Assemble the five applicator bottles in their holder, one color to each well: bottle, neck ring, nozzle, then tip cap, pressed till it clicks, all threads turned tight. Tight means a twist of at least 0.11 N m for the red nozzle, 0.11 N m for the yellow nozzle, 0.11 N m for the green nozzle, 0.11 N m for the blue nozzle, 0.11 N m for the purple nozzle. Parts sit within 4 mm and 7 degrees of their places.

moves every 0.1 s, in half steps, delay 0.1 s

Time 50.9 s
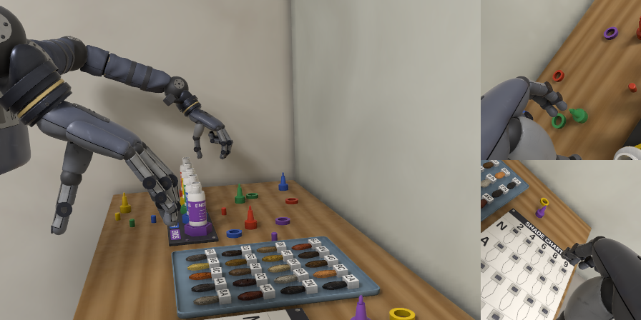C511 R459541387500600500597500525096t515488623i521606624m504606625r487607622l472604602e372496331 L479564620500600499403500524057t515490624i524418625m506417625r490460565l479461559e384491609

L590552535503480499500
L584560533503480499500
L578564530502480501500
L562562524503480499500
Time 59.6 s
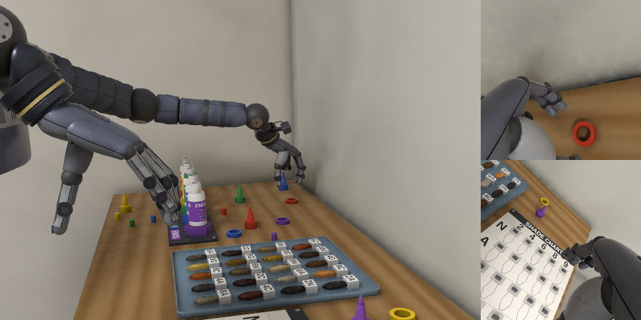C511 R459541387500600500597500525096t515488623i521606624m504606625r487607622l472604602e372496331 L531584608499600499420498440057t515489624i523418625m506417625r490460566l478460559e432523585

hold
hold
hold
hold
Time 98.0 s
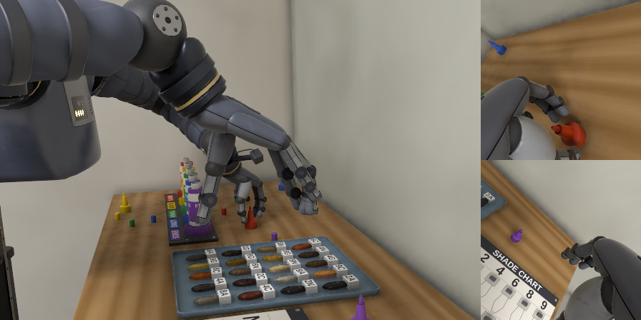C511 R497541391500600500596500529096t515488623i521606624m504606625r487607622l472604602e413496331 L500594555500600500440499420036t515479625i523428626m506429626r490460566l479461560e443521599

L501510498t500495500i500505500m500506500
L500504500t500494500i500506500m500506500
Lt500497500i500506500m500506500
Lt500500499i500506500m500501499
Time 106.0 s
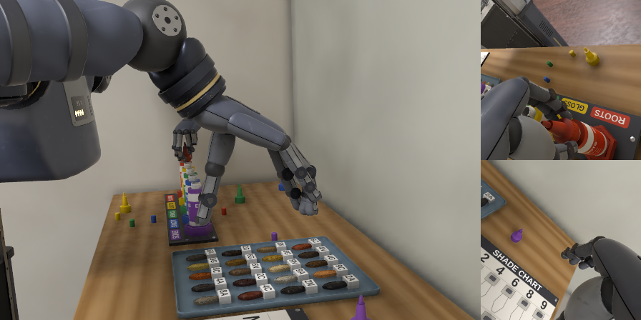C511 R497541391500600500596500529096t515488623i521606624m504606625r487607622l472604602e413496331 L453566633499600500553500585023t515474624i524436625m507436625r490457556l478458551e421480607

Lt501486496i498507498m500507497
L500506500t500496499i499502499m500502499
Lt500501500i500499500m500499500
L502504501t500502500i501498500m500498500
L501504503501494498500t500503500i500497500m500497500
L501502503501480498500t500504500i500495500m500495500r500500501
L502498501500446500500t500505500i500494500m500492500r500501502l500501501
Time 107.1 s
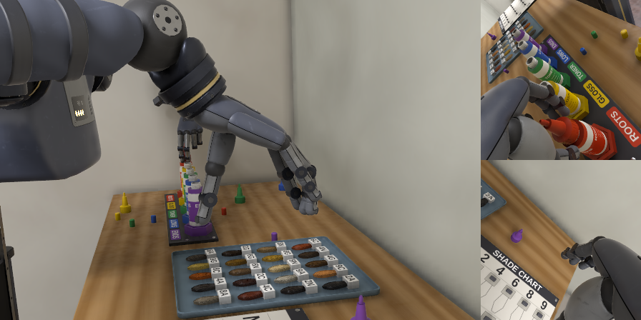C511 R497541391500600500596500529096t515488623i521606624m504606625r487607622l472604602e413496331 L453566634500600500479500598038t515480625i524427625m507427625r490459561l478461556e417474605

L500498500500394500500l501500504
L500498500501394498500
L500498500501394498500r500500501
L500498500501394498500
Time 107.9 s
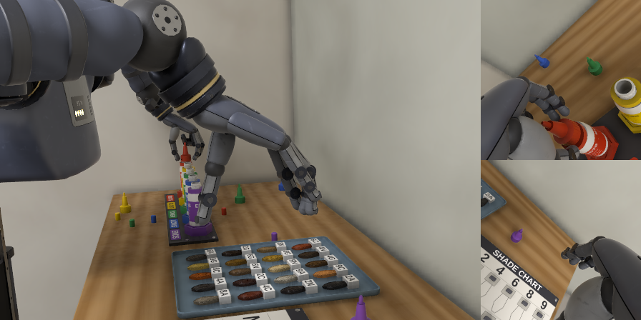C511 R497541391500600500596500529096t515488623i521606624m504606625r487607622l472604602e413496331 L454566634500600500403500477038t515480625i524427625m507427625r490460566l479461560e400454596

L497498501500428500500
L497500501500436500500e407546496
L498502499499430502500e418560500
L501500503501414503500e450564508
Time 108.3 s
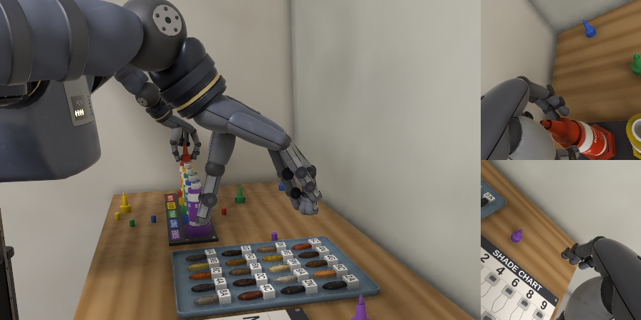C511 R497541391500600500596500529096t515488623i521606624m504606625r487607622l472604602e413496331 L453566633500600499428499430038t515480625i524427625m507427625r490460566l479461560e383462594

L503498503502402501500
L504496501504396501500
L504498501501394503500
L501500503501392503500
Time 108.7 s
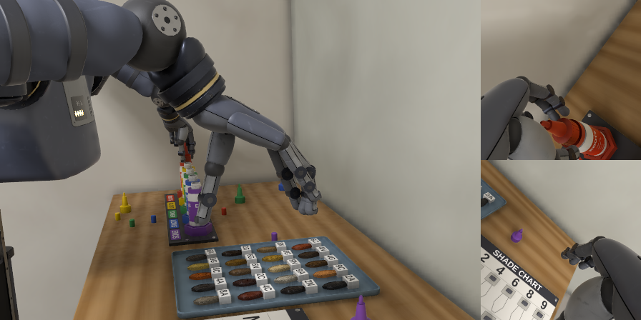C511 R497541391500600500596500529096t515488623i521606624m504606625r487607622l472604602e413496331 L453566633501600499496499400038t515480625i524427625m507427625r490460566l479461560e384474600

L500500504501398503500
L501500503501410503500
L502500501499426502500
L500500500500442500500
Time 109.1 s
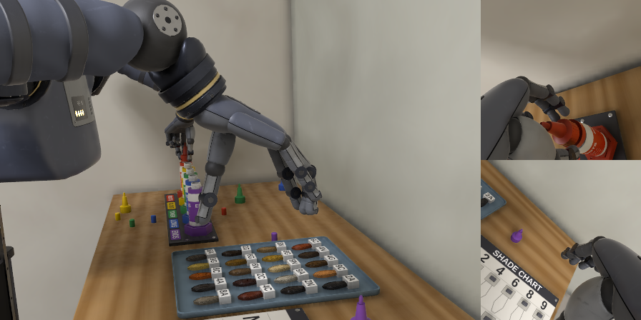C511 R497541391500600500596500529096t515488623i521606624m504606625r487607622l472604602e413496331 L453566634500600500559499419038t515480625i524427625m507427625r490460566l479461560e396482605

L500500500500464500500
L499500502500484500500
hold
hold
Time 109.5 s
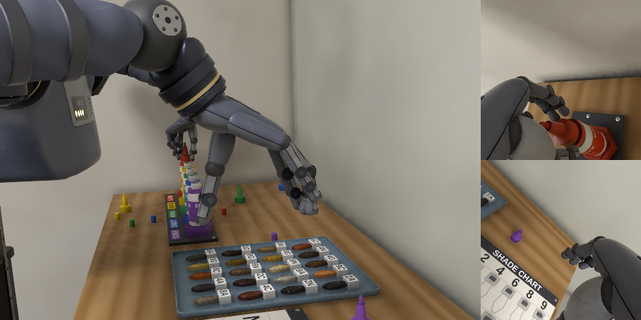C511 R497541391500600500596500529096t515488623i521606624m504606625r487607622l472604602e413496331 L453566634501600500572499431038t515480625i524427625m507427625r490460566l479461560e399484606

hold
Lt500495500i500505500m500505500
hold
Lt500495500i500505500m500505500
Lt500495500i500505500m500505500
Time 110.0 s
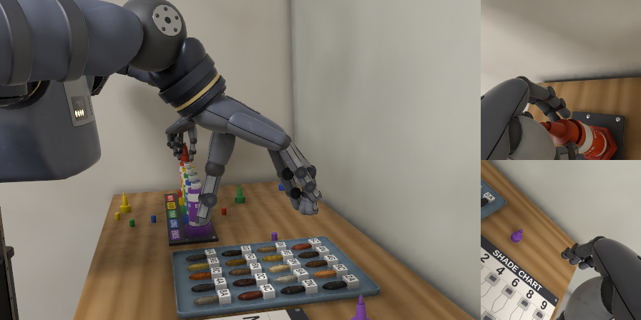C511 R497541391500600500596500529096t515488623i521606624m504606625r487607622l472604602e413496331 L453566634501600500572499430028t515475625i524432625m507432625r490460566l479461560e399484606

Lt500495500i500505500m500505500
Lt499500500i500505500m499500500
Lt500495499i499501500m500502499
Lt501487497i499504499m500506498r500500498l500500498
Lt502480495i498506498m500509497r500500497
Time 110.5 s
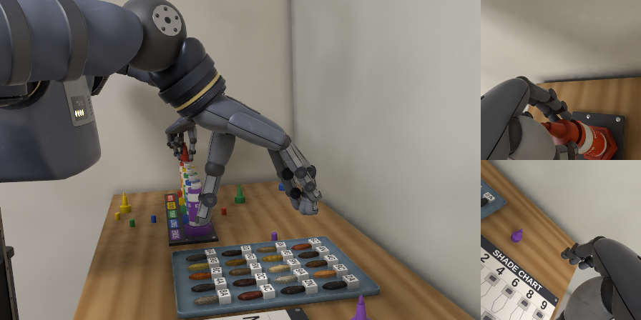C511 R497541391500600500596500529096t515488623i521606624m504606625r487607622l472604602e413496331 L453566634501600500572499430025t515474625i524435626m506433626r490460566l479461560e399484606

Lt501485496i499506498m499507497l501500497
L500500500500524500500t501485496i499507498m499509497r500500497
L500500500500566500500r500500497l501499498
L498500499500598500500l500500498
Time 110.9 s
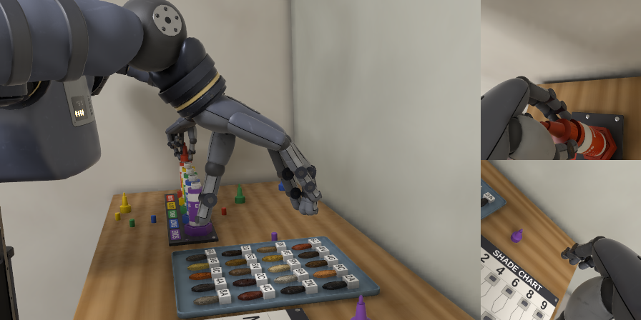C511 R498541391500600500596500529096t515488623i521606624m504606625r487607622l472604602e413496331 L453566634501600500562499421023t516473625i524435625m506434625r490460562l479461556e395481605

L499500497500608500500i499507498r500500497l500500498e432454470
L498502499500610500500t500482495i499508498m500509497l500500498
L500502500500610500500t500481494i499509497m500510496r500499497l500499498
L500502500500608500500t500480493m500511496l500499498
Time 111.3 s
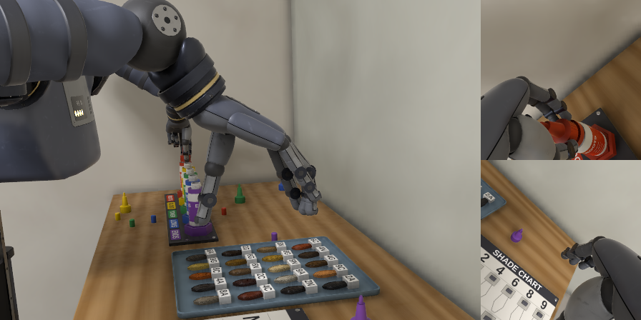C511 R497541391500600500596500529096t515488623i521606624m504606625r487607622l472604602e413496331 L453566634500600499488499401023t516473625i524435625m506434625r490460559l479460554e383471598

L500502500501604498500r500499498l500499498
L498502499501596498500t499480494r500499499l500499498
L497500501501582498500
L500500504500572500500
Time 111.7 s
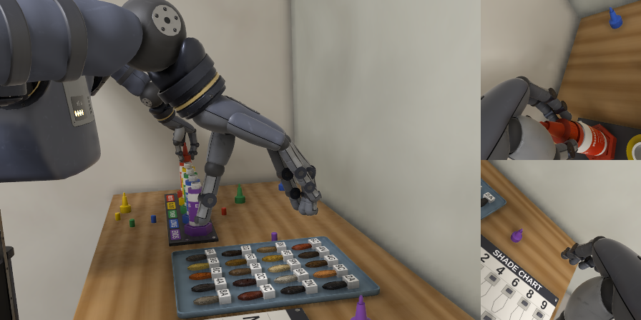C511 R497541391500600500596500529096t515488623i521606624m504606625r487607622l472604602e413496331 L453566633499600500424500435022t516472624i524436625m506434625r490459557l478459551e386459594

L503500503500572500500r500499499e605454506
L504502501498586499500
L502502501498600499500
L498502499498608499500
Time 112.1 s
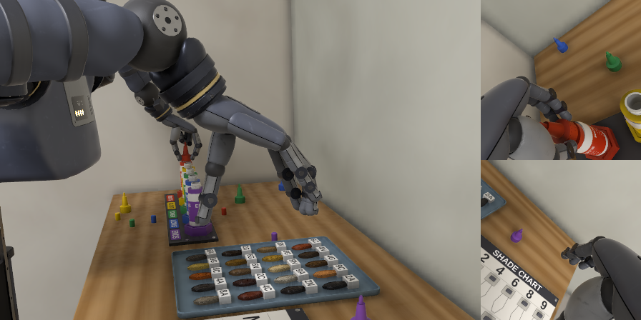C511 R498541391500600500596500529096t515488623i521606624m504606625r487607622l472604602e413496331 L453566634499600501401499489022t515472624i524436625m506434625r490458556l478458551e406454597

L498502499498608499500
L500502500498608499500
L500502500498608499500
L500502500500608500500
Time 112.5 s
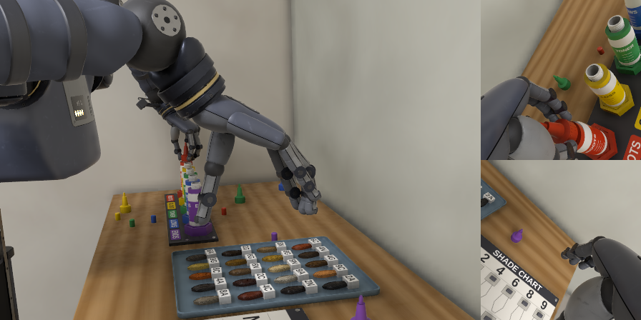C511 R497541391500600500596500529096t515488623i521606624m504606625r487607622l472604602e413496331 L453566634500600500424500565022t515472624i524436625m506434625r490458556l478458551e413465603

L502502501500608500500
L502502501499608502500
L500502500499604502500
L502502501500594500500
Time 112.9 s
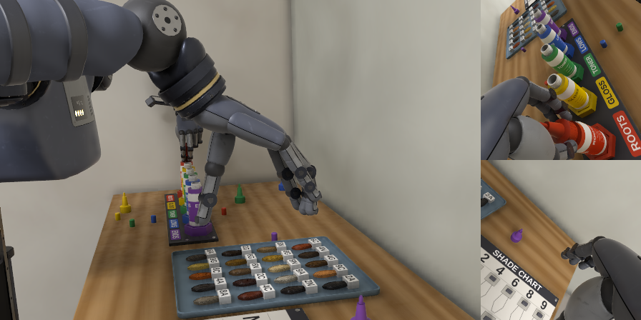C511 R497541391500600500596500529096t515488623i521606624m504606625r487607622l472604602e413496331 L453566634500600500494500600022t515472624i524436625m506434625r490458556l478458551e419476606

L504502500500582500500
L503502499500564500500
L503502499500546500500
L502502501500524500500
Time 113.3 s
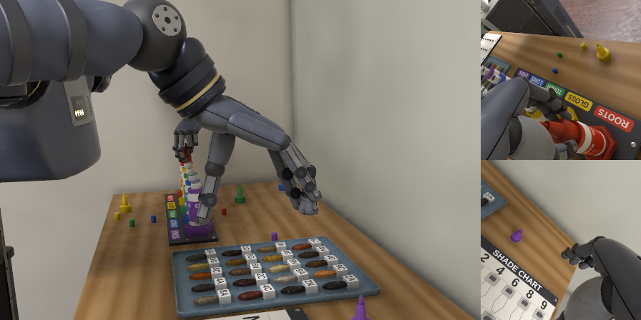C511 R497541391500600500596500529096t515488623i521606624m504606625r487607622l472604602e413496331 L453566634500600500547500588022t515472624i524436625m506434625r490458556l478458551e421480607

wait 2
Lt500486496i499506498m500508497r500499500
Lt500496499i500502499m500502499r500499500
L500504500t500501500i500499500m500499500r500501500
Lt500502500i500498500m500498500r500501500
L500502500500494500500t500503500i500497500m500497500
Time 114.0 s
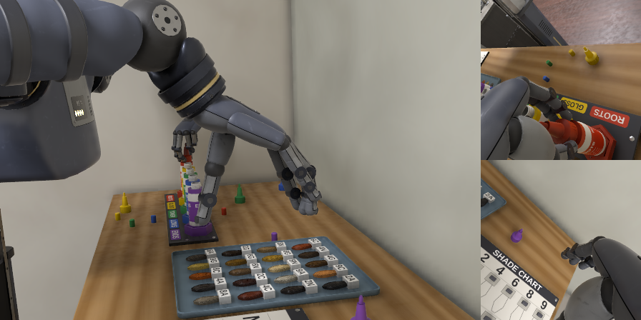C511 R497541391500600500596500529096t515488623i521606624m504606625r487607622l472604602e413496331 L453567634500600500553500585025t515474624i525435625m506433625r490458556l478458551e421480607

L500500500500482500500t500504500i500496500m500496500
L500498500501446498500t500505500i499494500m500495500r500502503l500501501
L501498498501412498500t500503500m500497500r500501506l501502505
L500498500500396500500r500501505l500501504
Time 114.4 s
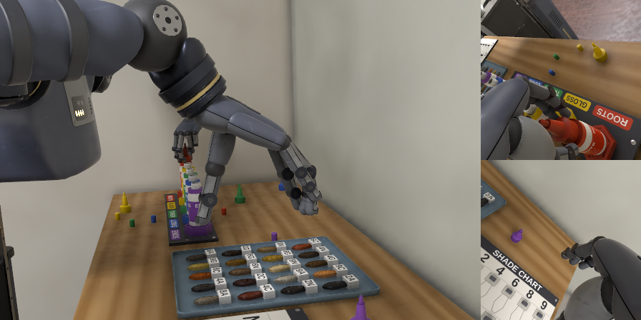C511 R498541391500600500596500529096t515488623i521606624m504606625r487607622l472604602e413496331 L453567634500600500527500596035t515479624i524429625m506428625r490460558l478459552e419478606

L500498500500394500500l500501503
L500498500500394500500r500500502l501502503
L500498500500394500500i500500501r500500502
L500498500501394498500l501501502
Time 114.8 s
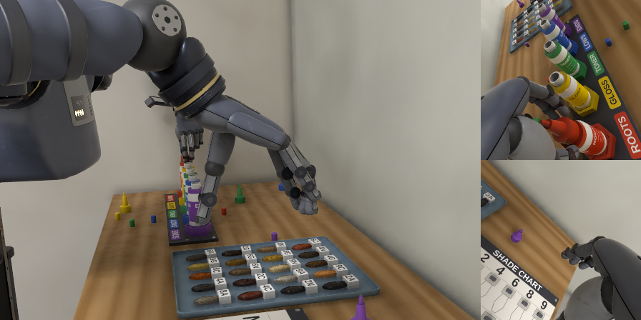C511 R497541391500600500596500529096t515488623i521606624m504606625r487607622l472604602e413496331 L453567634499600500451499587037t515479624i524428625m506427625r490460562l479462557e414468604

L500498500501394498500r500500502l500500501
L500498500501394498500r500500502
L500498500501394498500l500499501
L502498501500394500500r499500502
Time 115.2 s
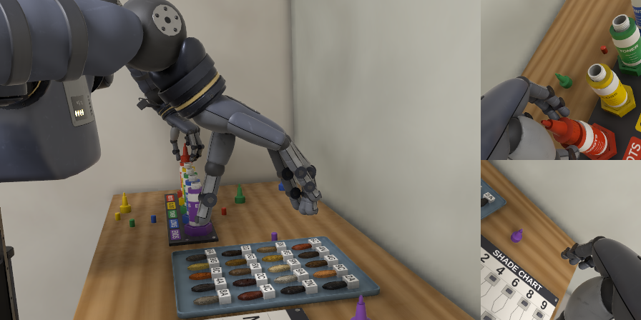C511 R497541391500600500596500529096t515488623i521606624m504606625r487607622l472604602e413496331 L453566634500600500403500525037t515479624i524428626m506427625r491460565l479462558e406457598

L502500501502398501500l500499501
L500500500502416501500
L498500499500436500500l500500501
L497500501500446500500
